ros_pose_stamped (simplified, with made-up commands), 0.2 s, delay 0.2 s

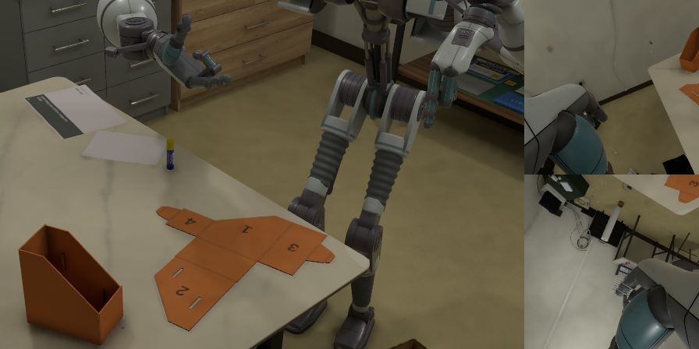R 722 -96 511, 26 70 66, -1 69 -73, 85, tips 21 -14 152, 22 129 153, 8 54 93. L 586 369 469, 0 0 -100, -100 0 0, 85, tips 22 14 152, 22 -129 153, 9 -54 93. Base. Camera 1993 700 1153, -76 -38 -53, -49 87 6
right_pose: {position: {x: 0.7216, y: -0.0957, z: 0.5110}, orientation: {x: -0.393, y: 0.123, z: -0.047, w: 0.910}}
right_gripper: {position: 0.0853}
right_thumb: {thumb_x: 0.0214, thumb_y: -0.0139, thumb_z: 0.1518}
right_index: {index_x: 0.0217, index_y: 0.1293, index_z: 0.1525}
right_middle: {middle_x: 0.0081, middle_y: 0.0544, middle_z: 0.0928}
left_pose: {position: {x: 0.5864, y: 0.3689, z: 0.4690}, orientation: {x: 0.708, y: -0.707, z: 0.001, w: 0.000}}
left_gripper: {position: 0.0853}
left_thumb: {thumb_x: 0.0215, thumb_y: 0.0139, thumb_z: 0.1518}
left_index: {index_x: 0.0217, index_y: -0.1294, index_z: 0.1525}
left_middle: {middle_x: 0.0085, middle_y: -0.0542, middle_z: 0.0928}
base: {forward: 0.0000, left: 0.0000, turn_left: 0.000}

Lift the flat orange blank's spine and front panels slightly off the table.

right_pose: {position: {x: 0.7961, y: -0.1323, z: 0.4970}, orientation: {x: -0.254, y: 0.385, z: -0.016, w: 0.887}}
right_gripper: {position: 0.0854}
right_thumb: {thumb_x: 0.0212, thumb_y: -0.0135, thumb_z: 0.1519}
right_index: {index_x: 0.0225, index_y: 0.1296, index_z: 0.1526}
right_middle: {middle_x: 0.0081, middle_y: 0.0544, middle_z: 0.0927}
left_pose: {position: {x: 0.5864, y: 0.3688, z: 0.4689}, orientation: {x: 0.708, y: -0.707, z: 0.000, w: 0.000}}
left_gripper: {position: 0.0856}
left_thumb: {thumb_x: 0.0215, thumb_y: 0.0137, thumb_z: 0.1519}
left_index: {index_x: 0.0225, index_y: -0.1297, index_z: 0.1525}
left_middle: {middle_x: 0.0082, middle_y: -0.0549, middle_z: 0.0935}
